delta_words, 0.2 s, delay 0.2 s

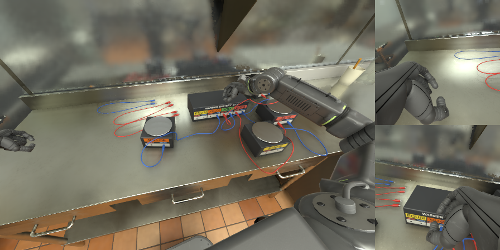R 164 350 517, -54 84 2, -1 -2 100, 8, tips 15 25 91, 15 55 91, 5 36 62, -8 33 56, -18 32 50. L -516 368 278, 38 85 36, 67 2 -75, 10, tips 15 -24 90, 15 -55 91, 5 -36 62, -8 -34 55, -18 -33 50. Base. Head -20 45. Camera 560, 0 71 71, 100 0 0

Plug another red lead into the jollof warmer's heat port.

R right 1 close 1t500500500i500500500m500500500r500500499l500500500 L right 1 up 1 open 1t500500500i500501500m499500500l500500500 B445391466 E501500
